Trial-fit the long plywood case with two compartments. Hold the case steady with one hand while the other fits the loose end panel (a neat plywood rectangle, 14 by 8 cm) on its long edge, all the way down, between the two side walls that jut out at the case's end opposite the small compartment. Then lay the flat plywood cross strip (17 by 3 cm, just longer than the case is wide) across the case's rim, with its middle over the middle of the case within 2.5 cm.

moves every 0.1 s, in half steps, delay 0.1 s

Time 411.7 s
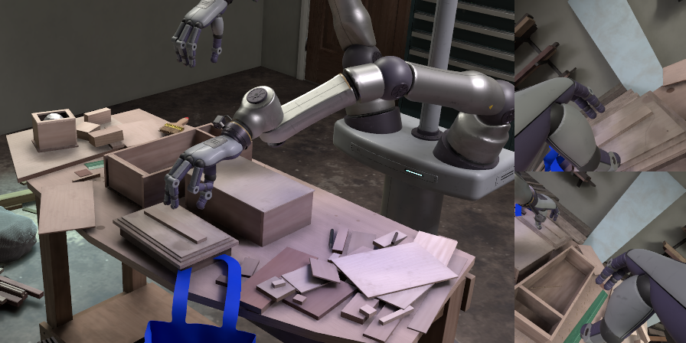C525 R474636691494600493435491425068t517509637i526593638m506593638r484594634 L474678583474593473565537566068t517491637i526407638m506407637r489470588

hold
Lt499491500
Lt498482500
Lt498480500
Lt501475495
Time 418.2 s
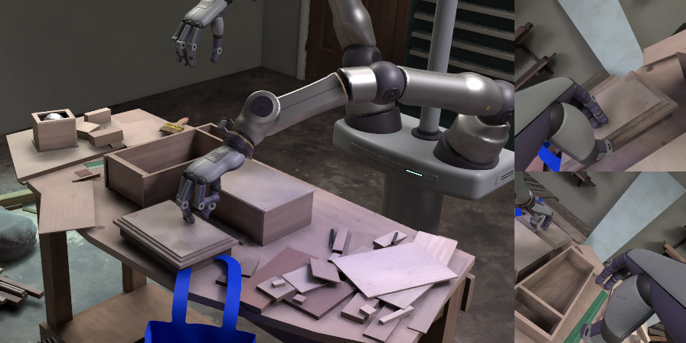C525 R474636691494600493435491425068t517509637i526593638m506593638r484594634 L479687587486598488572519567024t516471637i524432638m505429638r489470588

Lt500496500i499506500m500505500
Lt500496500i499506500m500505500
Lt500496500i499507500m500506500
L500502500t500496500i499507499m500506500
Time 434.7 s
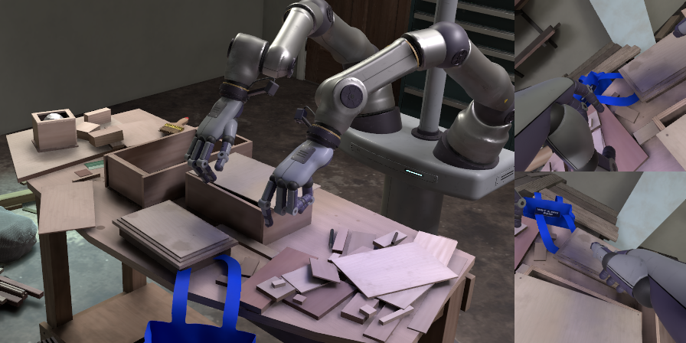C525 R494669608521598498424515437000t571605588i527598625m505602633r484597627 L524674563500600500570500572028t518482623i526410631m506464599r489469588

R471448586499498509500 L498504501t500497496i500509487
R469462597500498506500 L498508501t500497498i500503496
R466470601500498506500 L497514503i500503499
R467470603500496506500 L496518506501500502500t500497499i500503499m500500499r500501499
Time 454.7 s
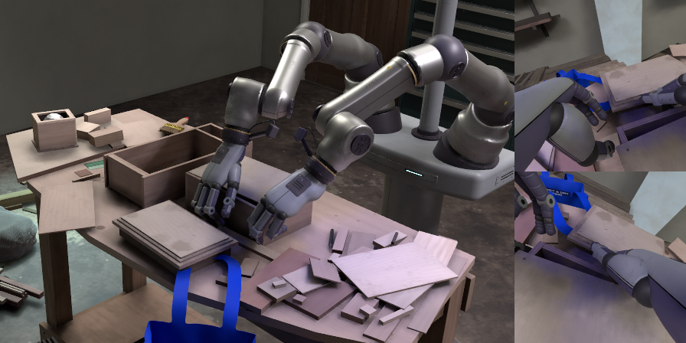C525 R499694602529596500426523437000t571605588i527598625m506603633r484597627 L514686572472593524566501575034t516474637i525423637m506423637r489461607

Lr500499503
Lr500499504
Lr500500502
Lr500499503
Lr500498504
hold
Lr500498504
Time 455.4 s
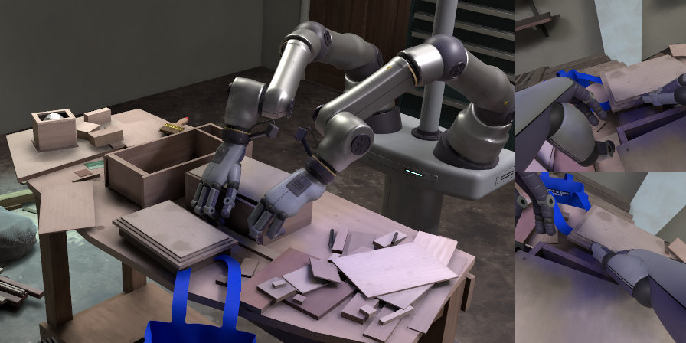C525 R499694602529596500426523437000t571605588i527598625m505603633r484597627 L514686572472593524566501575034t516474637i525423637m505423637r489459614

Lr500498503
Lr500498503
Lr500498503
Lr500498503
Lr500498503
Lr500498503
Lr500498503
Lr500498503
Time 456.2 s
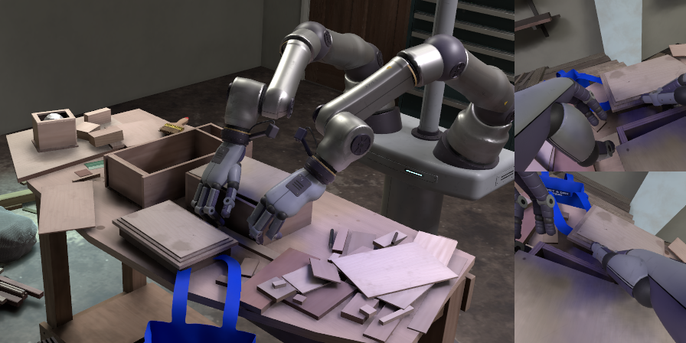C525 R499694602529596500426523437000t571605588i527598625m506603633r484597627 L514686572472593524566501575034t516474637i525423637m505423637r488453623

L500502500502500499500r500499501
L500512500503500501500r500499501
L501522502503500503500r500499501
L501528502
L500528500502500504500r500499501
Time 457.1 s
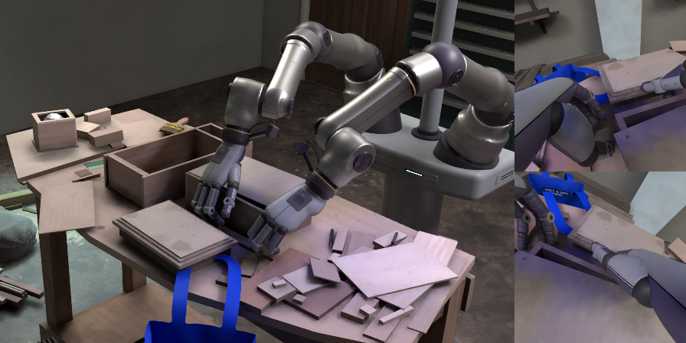C525 R499694602529596500426523437000t571605588i527598625m505603633r484597627 L514694572469592526566501575034t516474637i525423637m505423637r488450626

L500508500502500499500r500499501
Rm500502501 L501510502r500499501
L501510502r500499501
hold
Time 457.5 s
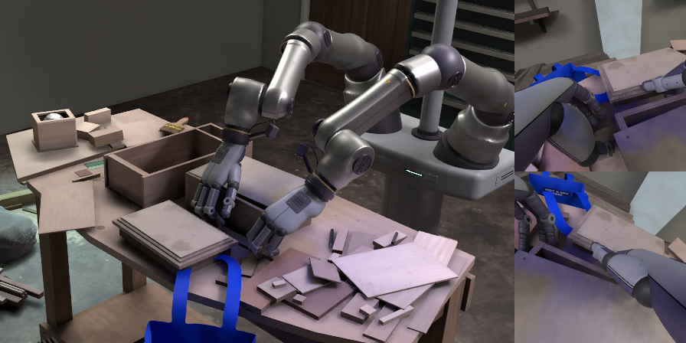C525 R499694602529596500426523437000t571605588i527598625m506603633r484597627 L514694572469592526566500575034t516474637i525423637m505423637r488452625

hold
R503502497 Lr500497502
R506502493
R510502492
R508502494m500502500 Lr500496502
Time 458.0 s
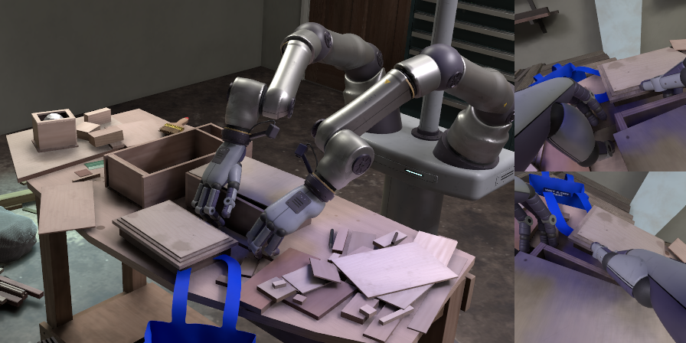C525 R499694601529596500426523437000t571605588i527598625m506603634r484597627 L514695572470592526566500575034t516474637i525423637m505423637r488452625

R505502496
Rm500501500
Lr500498502
Rm500500499
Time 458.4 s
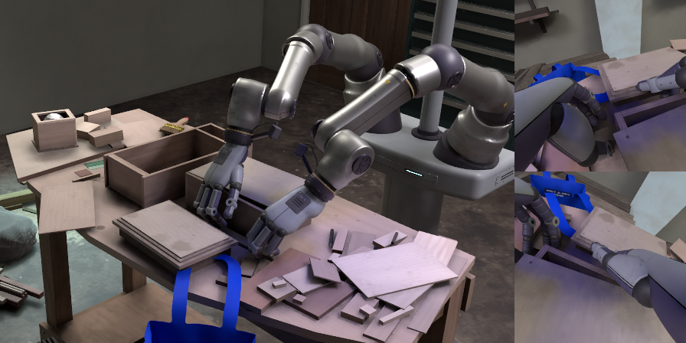C525 R500694601529596500426523437000t571605588i527598625m506604633r484597627 L514695572470592526566500575034t516474637i525423637m506423637r488452625

Lr500499501
R504502498m500499500 Lr500500501
R505500496
Lr500500501
hold
Rm500499501 Lr500497502
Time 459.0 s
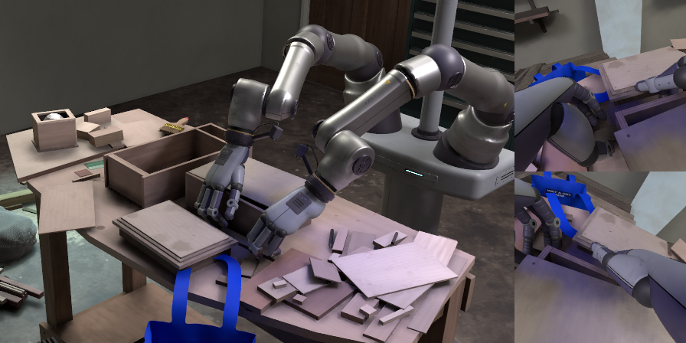C525 R501694600529596500426523437000t571605588i527598625m506604633r484597627 L514695572470592526566500575034t516474637i525423637m506423637r488454623

Rm500498501 Lr500496503
hold
R502500499m500498500 Lr500496503
R502498499
R502494499
R501490497
R503486497
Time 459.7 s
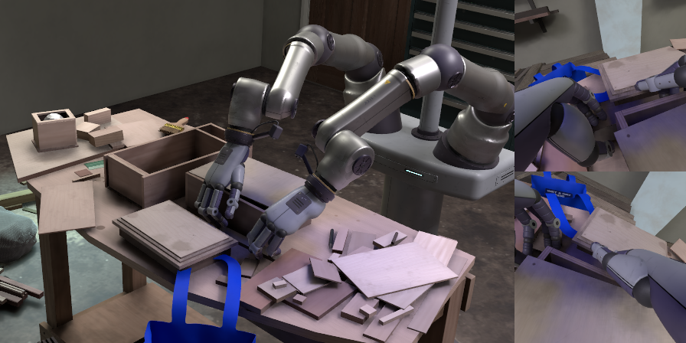C525 R501693600530596500426523437000t571605588i527598625m505603633r484597627 L514695572470592526566500575034t516474637i525423637m506423637r488454623

R503484497
R505480496498500501500
R505480496
R505478496498498501500m500498499 L500506504
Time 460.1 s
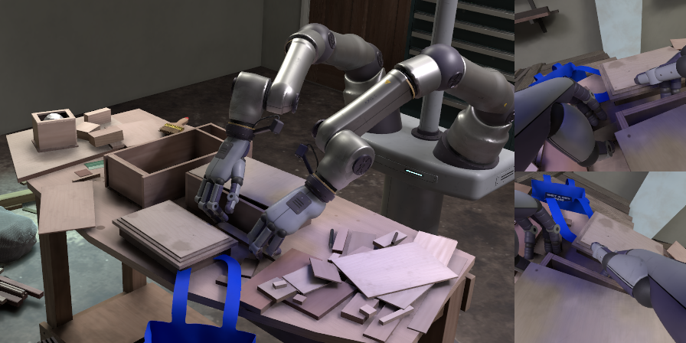C525 R501689600529596499425522437000t571605588i527598625m506603633r484597627 L514695572470592526566500575034t516474637i525423637m505423637r488454623

R507478495
R507476495
R506476493m500499500
R508478492498500501500
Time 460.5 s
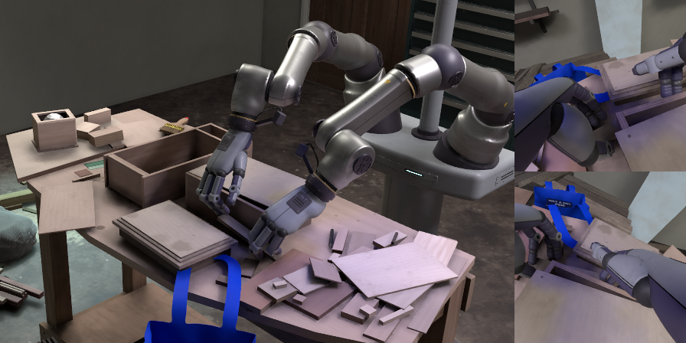C525 R501685599529596499425522437000t571605588i527598625m506602632r484597627 L514695572470592526566500575034t516474637i525423637m506423637r488454623

R508480492 L498506505r500496503
R508480494m500500501
R508482494
R508482492498498501500
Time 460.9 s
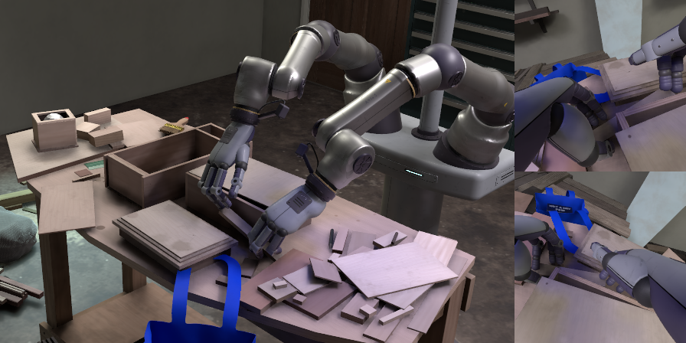C525 R502680598528596498425521438000t571605588i527598625m505603633r484597627 L514694572470592526566500575034t516474637i525423637m505423637r488454623

R508488492
R507490495 Lr500496503
R505494496
hold
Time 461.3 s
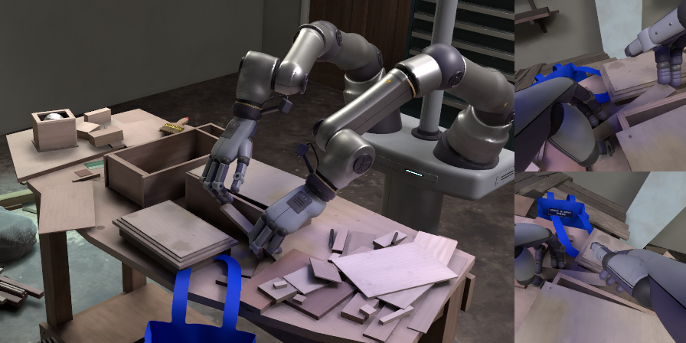C525 R503677597527596498425520437000t571605588i527598625m506603633r484597627 L514694571470592526566500575034t516474637i525423637m505423637r488454623

hold
hold
R504502498 Lt498498501i500502500m500502500
Lm500502501
Lt498497501m500502501
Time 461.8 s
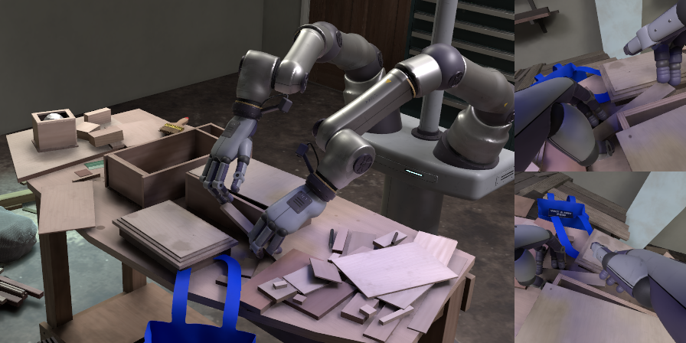C525 R503677597527596498425520437000t571605588i527598625m506603633r484597627 L514694571470592526566500575032t515473637i525424637m505424637r488454622

Lt500495500i500502500m500502500
Lt501494500m500502501
Lt501492499i500502500m500502500
Rm500498500 Lt501491498i500502500m500502500
Lt500491498i500502500m500502500r500496503
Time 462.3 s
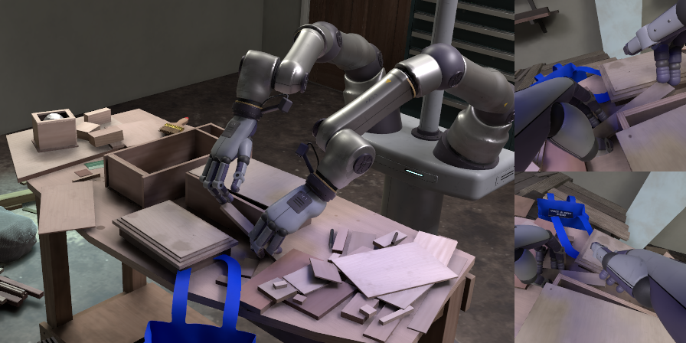C525 R503677597527596498425520437000t571605588i527598625m506604633r484597627 L514694571470592526566500575026t515470638i524427637m505427638r488454623

Lt500491498i500502500m500502500
Li500502500m500502500
Rm500497500 Li500502500m500502500r500497502
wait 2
R503502501 L499504503
L500502500
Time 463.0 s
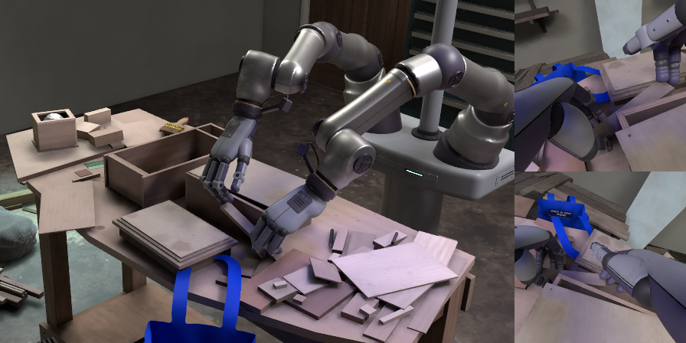C525 R503677597527596498425520437000t571605588i527598625m506603633r484597627 L515694572470592526566500575023t514469638i524429638m506430639r488453622

R500500500m500497500 Lt502492499r500501501
L498502501r500502500
Lr500502500
hold
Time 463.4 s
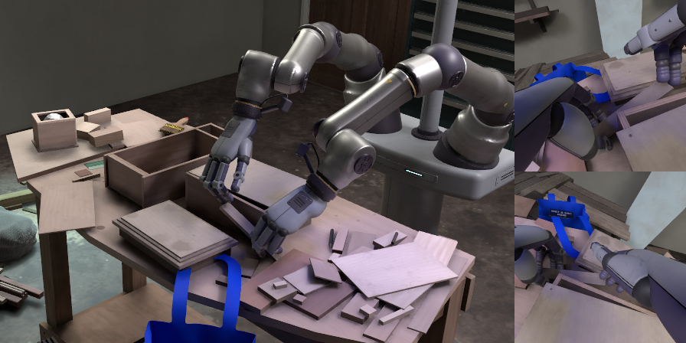C525 R503677597527596498425520437000t571605588i527598625m506601633r484597627 L515694572470592527566500575023t515468638i524429638m506429639r489455622

Lr500502500
Rm500500501 Lr500502500
Li500503499r500502500
Lt502494498
Lr500499500
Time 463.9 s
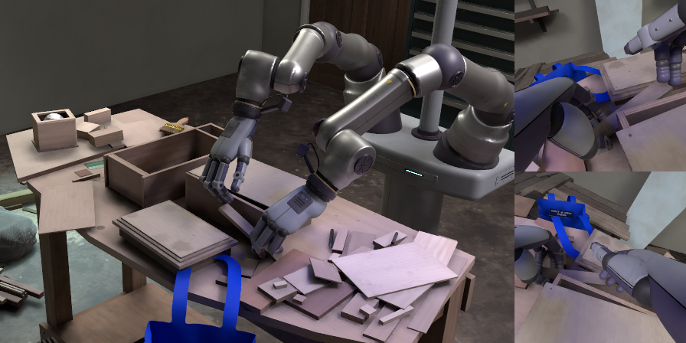C525 R503677597527596498425520437000t571605588i527598625m505602634r484597627 L515694572470591527566500575022t515468638i524428638m505429639r489458622

Rm500501500 Lr500498500
hold
Lr500498501
Lr500498502
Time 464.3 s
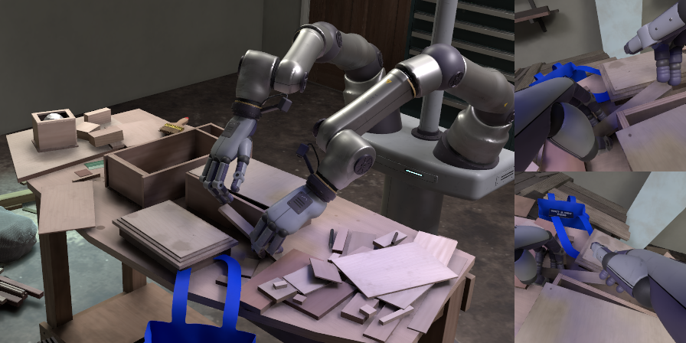C525 R503677597527596498425520437000t571605588i527598625m506602634r484597627 L515694572470591527566500575022t515468637i524428638m506429639r489457621

Rm500500499 Lt501494498
Lr500498502
Lr500497502
Rm500501500 Lt500494499
R498500501
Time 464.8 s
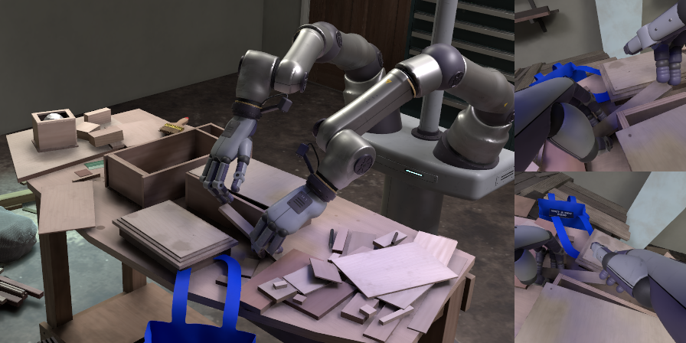C525 R503677597527596498425520437000t571605588i527598625m505602633r484597627 L515694572470591527566500575022t515467637i524428638m506429639r489456622

R489496509
R480488519m500501501
R474472526
R472456527m500499500
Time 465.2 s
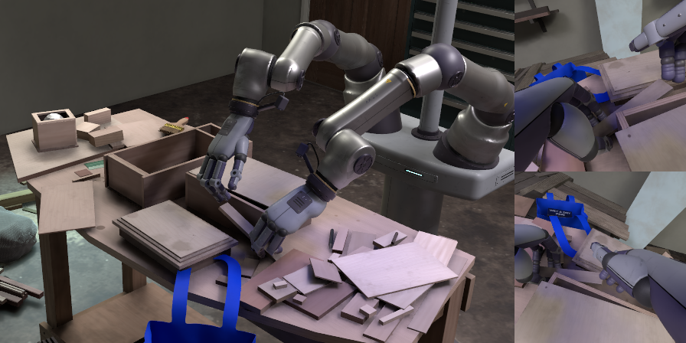C525 R501676599527596498425520437000t571605588i527598625m506603633r484597627 L514694572470591527566500575023t515467637i524428638m506429639r489455622

R469438535m500499500
R465424547 L500500500
R466432564499498503500 L500494500
R470450578500498506500 L497486499
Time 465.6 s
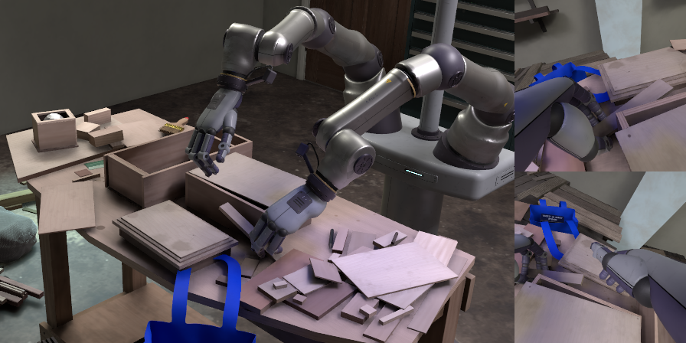C525 R494663607527596498425520437000t571605588i527598625m506603633r484597627 L514694572470591527566500575023t515467637i524428638m505429639r489455622

R470458590501498508500 L497480499498500501500t501494499r500502499
R466462601499498509500 L497478497r500503498
R464464610499498509500 L497474499
R466468612499498509500 L497474499499500498500
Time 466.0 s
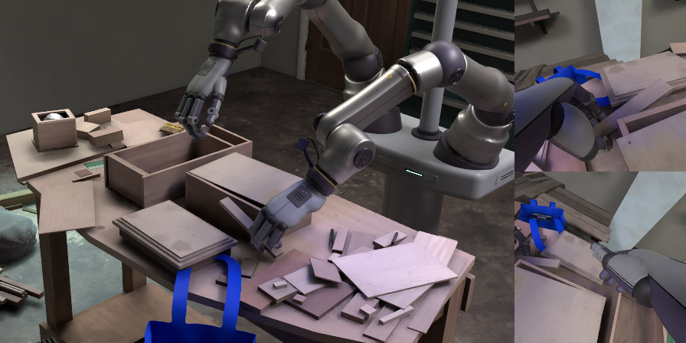C525 R487653626522598498425515435000t571605588i527598625m506603633r484597627 L514691571470592526566500575023t515467637i524428638m505428639r489456622

R466470612500498511500 L497470499497500497500r500499501
R465472614500498511500 L497468499497500497500
R465474614500498511500 L498464501496500495500
R465478614501496508500 L498460501492500492500
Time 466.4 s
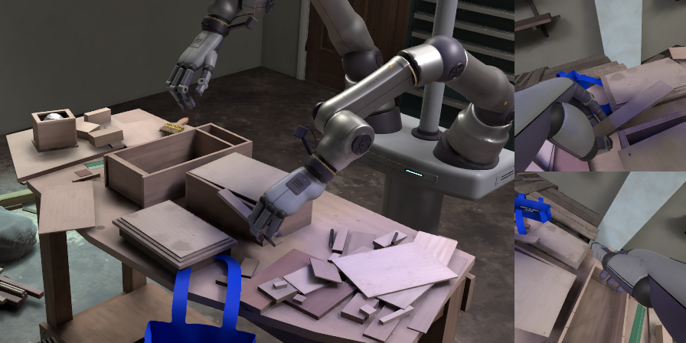C525 R478646651514599497425509434000t571605588i527598625m505603633r484597627 L513684571471593525566501575022t515467637i524428638m505428639r489457622

R463480615501496508500 L496456502492500492500
R463482613500498511500 L496458502492500492500
R463484615500498511500 L499462503493500494500
R464488617500498511500 L501468502494500496500
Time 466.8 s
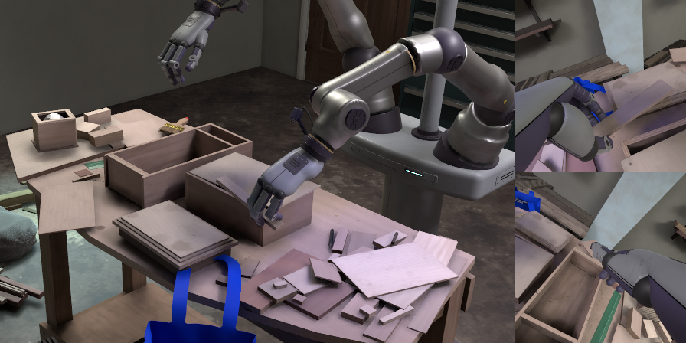C525 R470641676507600497426503432000t571605588i527598625m506603633r484597627 L513675571476595520566501575022t515467637i524428638m505428639r489456622

R466490612500498511500 L500480500497500497500
R467494607499498509500 L498492501
R470496590501498508500
R479498565
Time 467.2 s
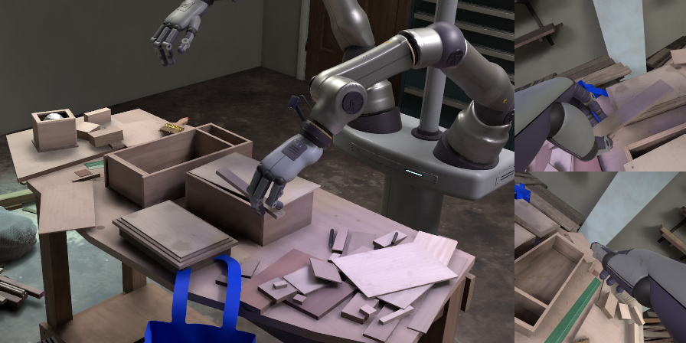C525 R462639701499600496428496431000t571605588i527598625m506603633r484597627 L513671571479596517566501575022t515467637i524428638m505428639r489456622

R490498534502500504500
R495500513501500502500
hold
hold
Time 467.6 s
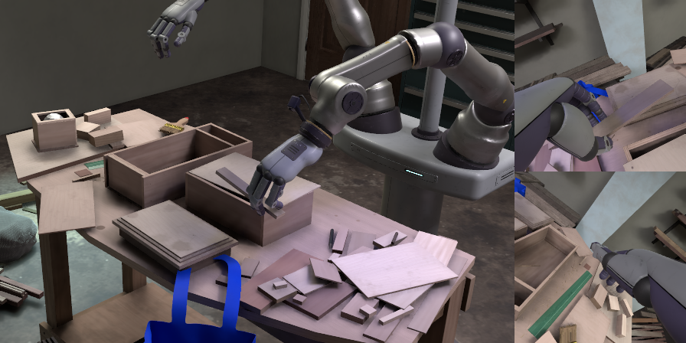C525 R459639710496600496428494431000t571605588i527598625m506603633r484597627 L513671571479596517566501575022t515467637i524428638m505428639r489456622

L499498503
L491494515497500497500
L484488528496502495500
L472484548495504493500
